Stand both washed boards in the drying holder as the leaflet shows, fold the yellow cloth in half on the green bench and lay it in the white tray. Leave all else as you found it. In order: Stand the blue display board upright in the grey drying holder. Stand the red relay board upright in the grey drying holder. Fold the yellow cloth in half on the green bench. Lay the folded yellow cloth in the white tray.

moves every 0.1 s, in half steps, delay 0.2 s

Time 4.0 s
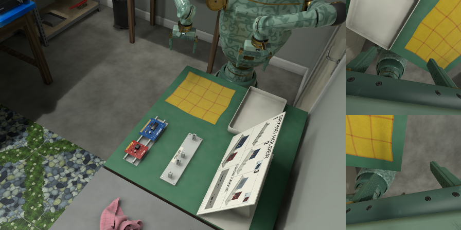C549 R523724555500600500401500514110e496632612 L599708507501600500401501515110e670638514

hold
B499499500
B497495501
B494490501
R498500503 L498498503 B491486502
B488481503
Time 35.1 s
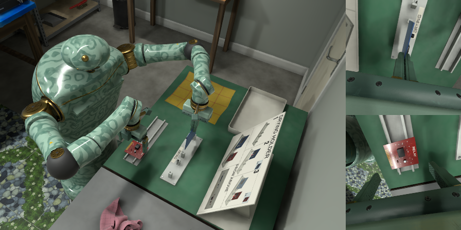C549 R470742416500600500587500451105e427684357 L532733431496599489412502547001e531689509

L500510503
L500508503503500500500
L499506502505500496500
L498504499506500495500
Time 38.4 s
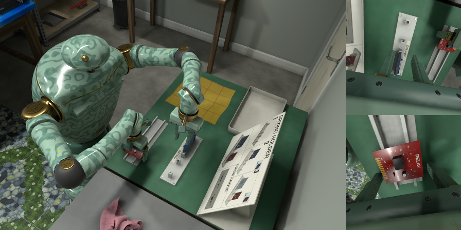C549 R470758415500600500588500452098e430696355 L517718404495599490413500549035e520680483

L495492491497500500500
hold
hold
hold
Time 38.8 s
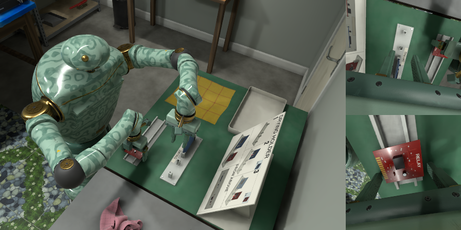C549 R470758415500600500588500452098e430696355 L514715400494599488413500549035e516678477

hold
R499498502500500500474
hold
hold
hold
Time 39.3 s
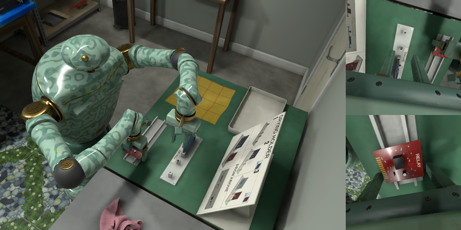C549 R470758415500600500588500452079e430696355 L514715400494599488413500549035e516678477

hold
R500500500500500500490
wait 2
R499490502
R500478500500500497500 L500498500
R508464496495500491500
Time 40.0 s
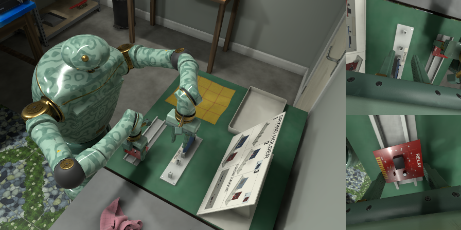C549 R470758415500600500588500452079e430696355 L514715400494599488413500549035e516678477

R519458489491500483500 L497496500502500501500
R535464481483500469500
R546472473476500459500e496488499
R552476469473500454500
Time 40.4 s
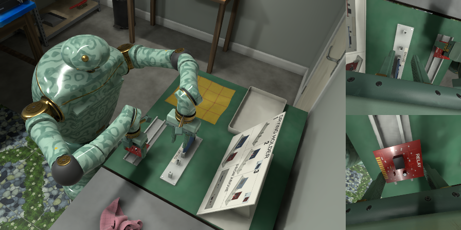C549 R472752414506600496588493452079e429691356 L514715399493599488413500549035e516678477

R555478469472500451500
R555476469472500448500
R553474468472500448500
R553474468472500451500
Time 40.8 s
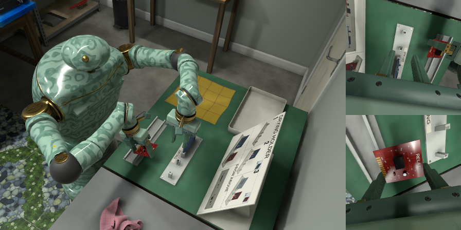C549 R483747408537591479580457457079e429689356 L514715399493599488413499549035e516678476

R552472469472500451500
R550470471471500450500
R549470472471500450500
R549470472471500450500
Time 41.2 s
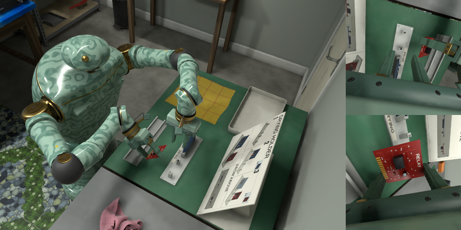C549 R494742401566566464558425469079e430691356 L514715399493599488413500549035e516678476

R548470471472500448500
R544470473472500451500
R538472477474500455500
R528480484480500467500
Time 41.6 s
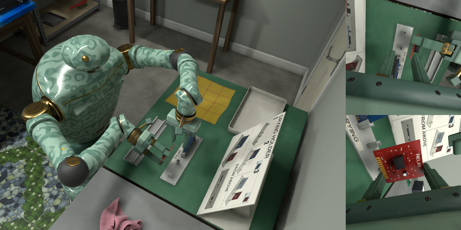C549 R505735395584530454526405486079e433697357 L514715399493599488413500549035e516678476

R517488491487500477500
Re506502505
R500496500
hold
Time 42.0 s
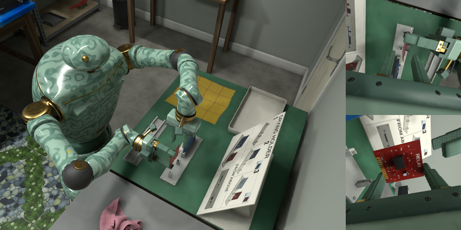C549 R511731392588501452501400499079e435703358 L514715399493599488413500549035e516678476

hold
L497506500498498499500
L497514500498498499489
L497524500
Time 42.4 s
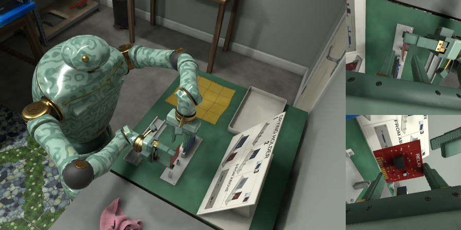C549 R512731392588500452500400500079e435702358 L514715399493599488413500549035e516678476

L497532500498500499488
L497536500
L497534500
L497524500
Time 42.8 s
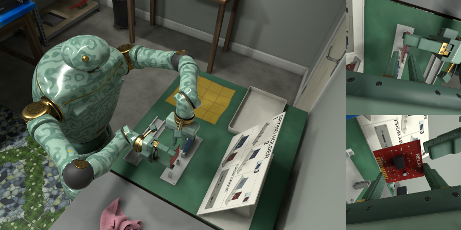C549 R512731391588500452500400500079e435702358 L514720399494599487412501548022e518681477

L497514500
L499504502
hold
hold
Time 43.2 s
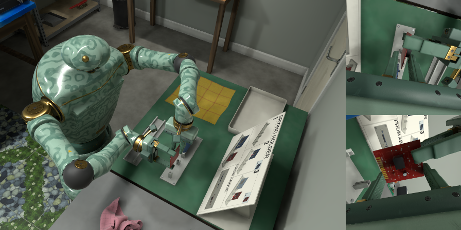C549 R512731392588500452500400500079e435702358 L514725399494599487412501548022e520684478

L499498502500500500478
hold
hold
hold
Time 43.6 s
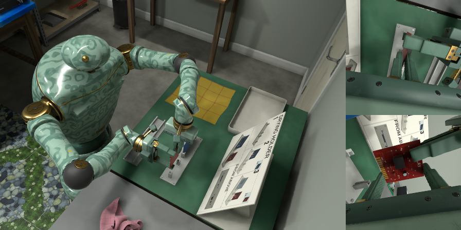C549 R512731391588500452500400500079e435702358 L514726399494599487412501548001e520684478

hold
hold
R499500502500502500523
hold
hold
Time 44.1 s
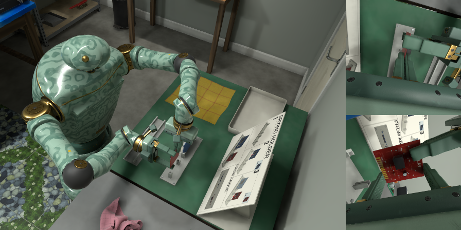C549 R512731392588500452500400500079e435702358 L514726399494599487413501549001e520684478

hold
R496498502
R488498506
R476500512500500503500
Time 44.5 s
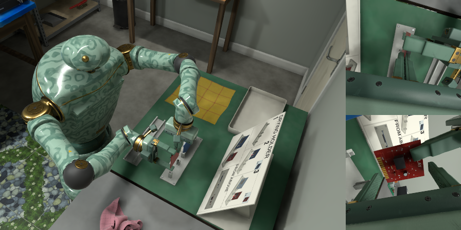C549 R512731392587500452500400500102e435702358 L514725399494599487412501548001e520684478

R461502518505500509500
R452506516514502518491e486510489 L499502502
R447510512521504532500e481496485 L500506503496500502500
R446514511527504541483e476482482 L502510504492500504500
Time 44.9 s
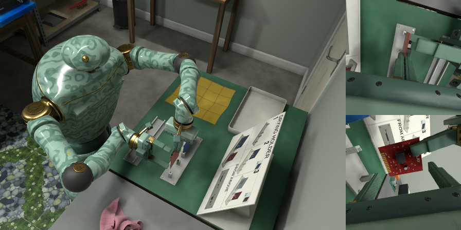C549 R506731394587506452505400497102e434705357 L514726399494599487412501548001e520684478

R444514510530504546500e473470482 L505516506491498505500
R444514510530504549475e474460485 L504518508489498507500
R443514509532504550500 L504520508488500506500
R441514510532504550492 L505518506488500506500
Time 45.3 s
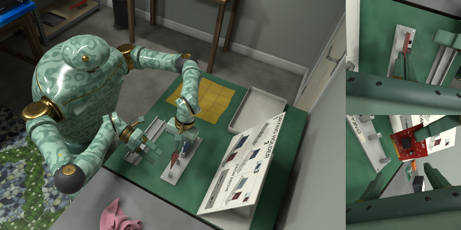C549 R494734396579540454533408478077e429702354 L514728400491598482412501547001e522687481

R440512512533504549500 L504516505489500507500
R439510513533504549493 L501512506494500505500
R437510512532504550500 L502506504496500502500
R437508512532504550492
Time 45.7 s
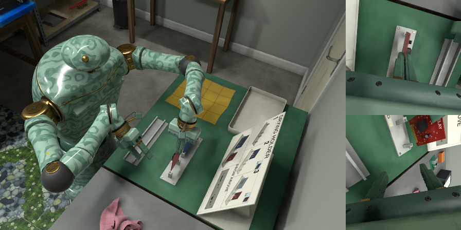C549 R482738398558574465561432459062e423694351 L515732401487596474412500547001e527694486

R436506514532504550500
R439504513533504549492
R439504513532504547500
R450502512527504541500
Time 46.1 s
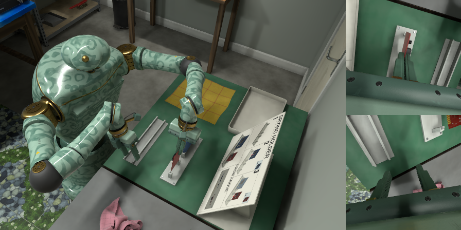C549 R469739400527595483578468446046e416690349 L516733402486595473412501547001e527695488

R465500509518504529500
R479500507511502516500
R490500503
R497500500502500501497
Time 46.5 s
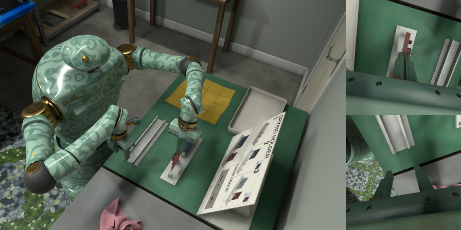C549 R460740402502600499581498441046e413689347 L516733402486595473412501547001e527695488

R499498502500500500497
R499498502
hold
hold
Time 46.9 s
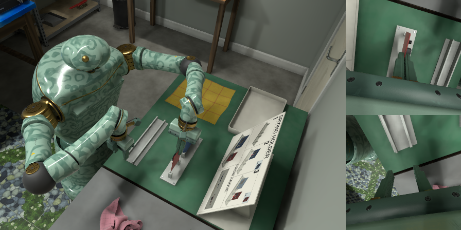C549 R459740402500600500581500441043e412689347 L516733402486595473412501547001e527695488

L499504502
L498508503499502502500
L499512504
L499512504
L499512504
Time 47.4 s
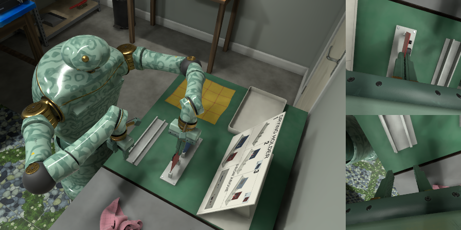C549 R459740402501600500581499441043e412689347 L515734402485595473412500548001e528696488

L500510503503500500500
L500506500507500498500
L497504498509500495500
L494502495513500493500
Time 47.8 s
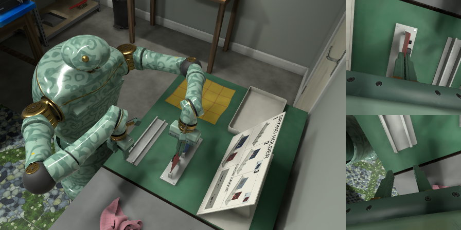C549 R459740403501600500581499441043e412689347 L516737402485596474412500548001e528697488

L495504494515500491500
L495510494513500493500
L496518495511500493500
L496524495506500495500
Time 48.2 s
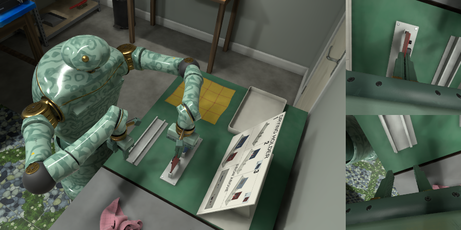C549 R459740402501600500581499441043e412689347 L515738401491598483412500548001e525694483

L495526496504500498500
L497522498
L498514499500500500500
hold
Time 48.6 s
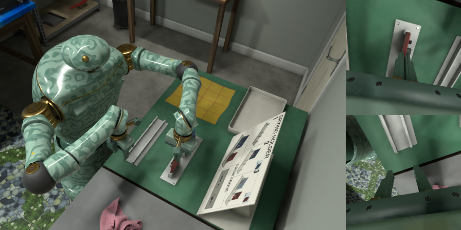C549 R459740403501600500581499441043e412689347 L515743400493599488412500548001e523695479

hold
hold
L498508499500500500521
hold
hold
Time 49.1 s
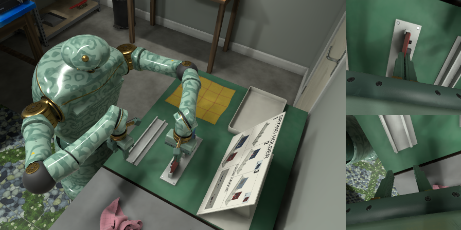C549 R459740403501600500581499441043e412689347 L515744400493599488412500548001e523695479

L499496502
L499490502
L499484502
L499472504500500500507
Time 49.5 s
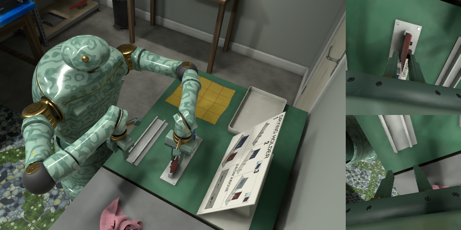C549 R459740402501600500581499441043e412689347 L514745400493599488412500548021e523696479

L497460510
L489458524501502498503
L479470547504504498500
L470486568505506496503
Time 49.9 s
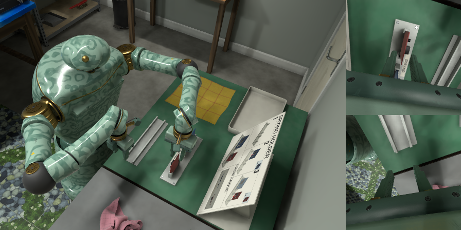C549 R459740402501600500581499441043e412689347 L514738401493599488412500548032e523693480

L465498584505506496500
L459506592507506498503
L456510595507506498500
L458510597508508496503
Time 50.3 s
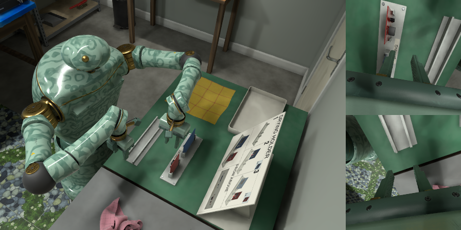C549 R459740402501600500581500441043e412689347 L508736416496600491414501551038e527690489

L458508597508508496500
L459508592507508498500
L461508586507506498500
L468508574507504498500
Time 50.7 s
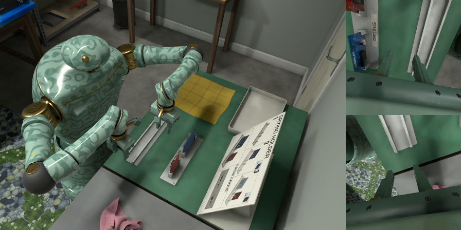C549 R459740402501600500581500441043e412689347 L499738436499600496417501556041e531690502

L478506551506504499500
L486502527504504501503
L494500511
hold
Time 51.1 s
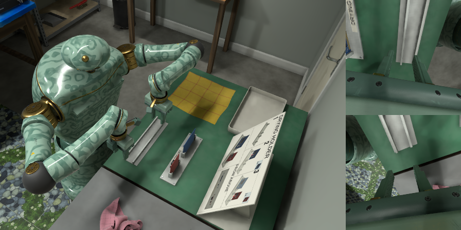C549 R459740403501600500581499441043e412689347 L494740449500600499419501559041e532690511

hold
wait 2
B500502500
B499508501
B499517503
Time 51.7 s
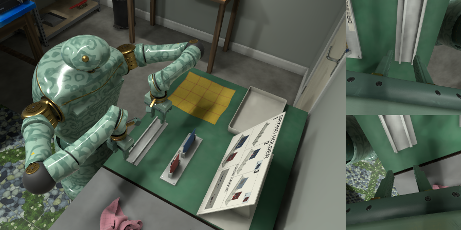C549 R459740402501600500581499441043e412689347 L494740450500600500419500559044e532690511

B498526505
R500498503499500502500 B497535506
B496543506
R500498503 B495549507
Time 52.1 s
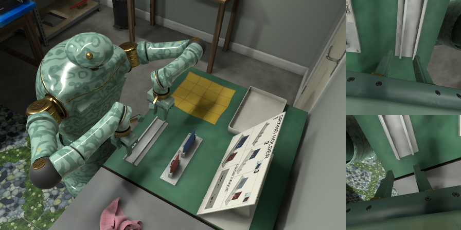C549 R463740408501600500581499442043e417689353 L497740456500600500419500558044e535690518

B494555509
B494560510
B494564510
B494566510
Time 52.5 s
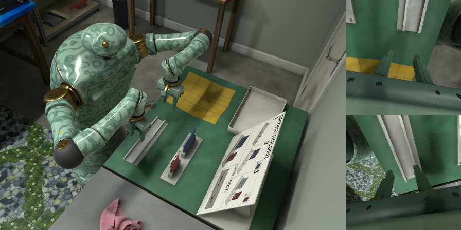C549 R475740428500600500583500444043e430689371 L508740476500600500418500557044e544690539

B494566510
B494566510
B494564510
B494560510
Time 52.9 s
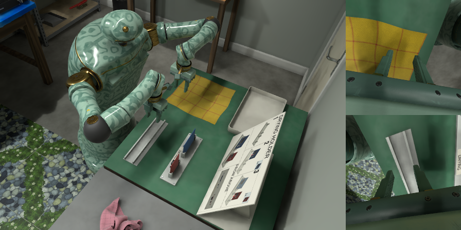C549 R491740454500600500584500446043e447689396 L522740503500600500416500554044e557690567

B495555509
B495549508
B496543507
B497535506
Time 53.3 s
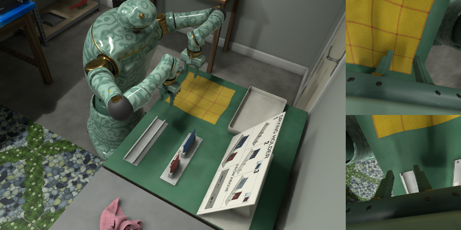C549 R504740479500600499586500448043e463689420 L534740529500600500414500552044e567690594

B498526504
B498517502
hold
hold
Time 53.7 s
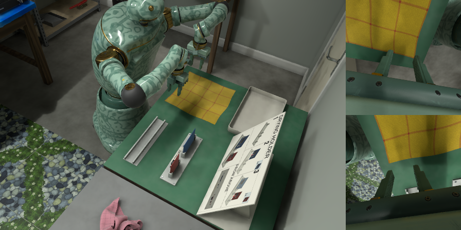C549 R512740495500600499587500450043e472689435 L542740545499600500414500550044e573690610

hold
hold
hold
R495508504 L495508504
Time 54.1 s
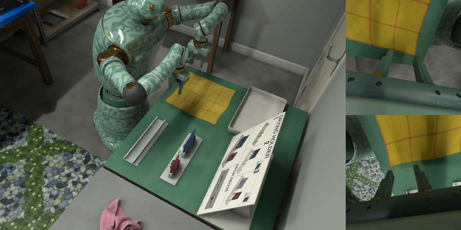C549 R513740496500600500587500450043e472689436 L542740547500600500414500550044e574690612

R490520510500500500494 L488520509500500500493
R482540517 L481540518
R476556524500498500493 L476556524500498500495
R476562524 L474560523
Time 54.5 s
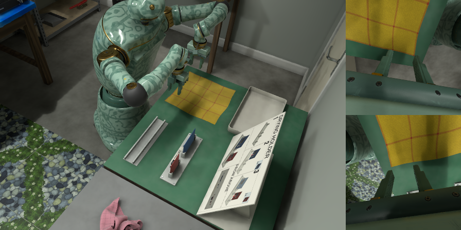C549 R512742497500600500587500450038e473690436 L541742547500600500414500550036e574692612

R478556521 L477556520
R485544513 L485544513
R492534507 L492534507
R496526502 L498526503
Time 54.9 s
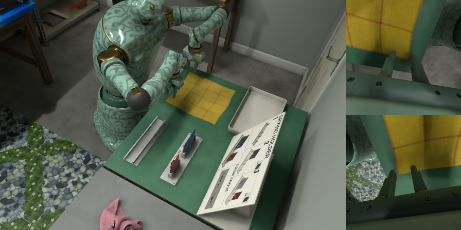C549 R508754501500600500587500451031e476697437 L536754552500600500413500549031e575699613

R497520500 L499520502
R499514502 L499512502
R500508500 L497508500501498498500
hold
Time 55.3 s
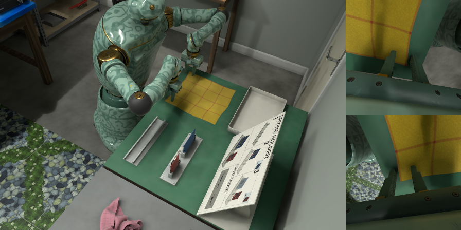C549 R506761502500600500587500451031e477702436 L535760553499600500413500550031e576703614

L499506502500500500500
hold
hold
L499504502
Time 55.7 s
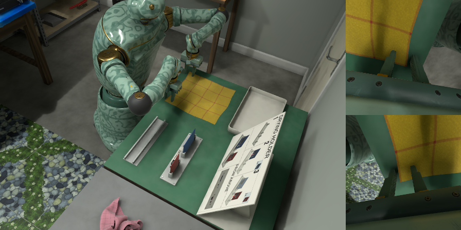C549 R507761502501600499587499451031e477702436 L535761553501600500413501549032e576703613

R500504500
R500502500
R500502500502500501469 L499504502500500503468
hold
L499504502502500501500
hold
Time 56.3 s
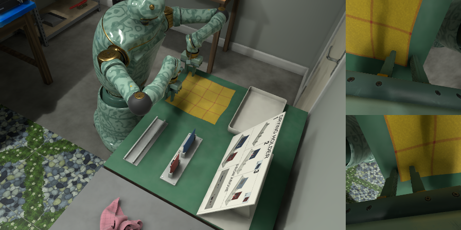C549 R507761502501600500587499451012e477702436 L535761553501600499413501549030e576703613

R496504502
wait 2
R499486502 L499488502
R504466498 L503468500
R515442491 L515442491
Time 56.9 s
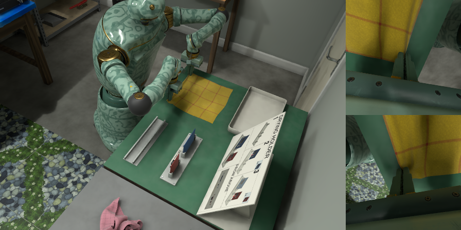C549 R507761502501600500587499451002e476702436 L536761552501600499413501549002e576703613

R528428484 L528426484
R541426476e493464502 L541426476
R552436469e498470506 L552436469
R561450464e505478509 L561448464
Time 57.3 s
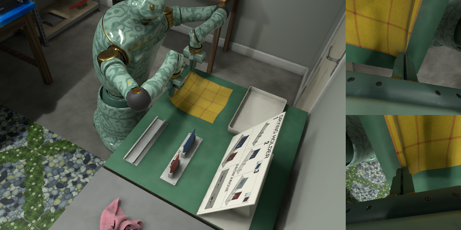C549 R510750500500600500587500451002e475695437 L539750551500600500413500549002e575697614

R569460460e513490510 L567460459
R573472458e517498511 L573474458
R576486455e520506510 L576486455
R577500453 L576498455
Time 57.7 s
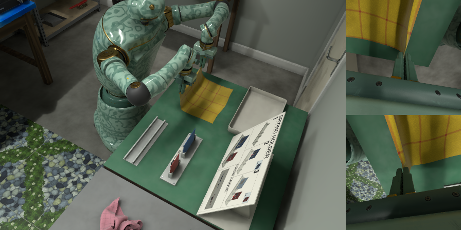C549 R523739493499600500587501451002e476690438 L551739543500600500413499549002e574690612

R576512455 L574512456
R572526457 L572528460
R565538462 L567538463
R552542469 L553540468
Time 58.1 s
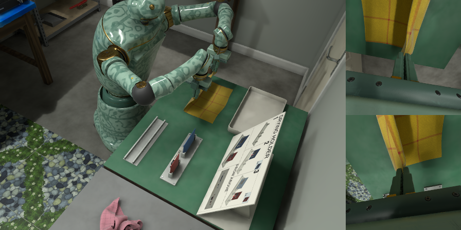C549 R539738484499600500587501451002e481692441 L567738534499600501413499549002e573688606

R540542475 L540542475
R529542482 L529542482
R523546487 L523546487
R517548491 L517548491
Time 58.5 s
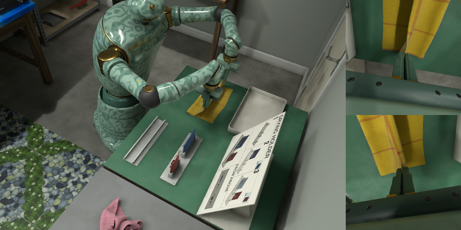C549 R550746477499600500587501451002e487699444 L578746527499600500413499549002e574693599

R512548491 L512548494
R508538496 L508538496
R504526498 L504526498
R500512500 L500512500
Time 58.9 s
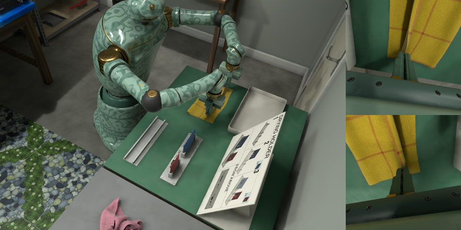C549 R555756475500600500587500451002e489706445 L583756524500600500413500549002e574698597

L499504502
hold
hold
hold
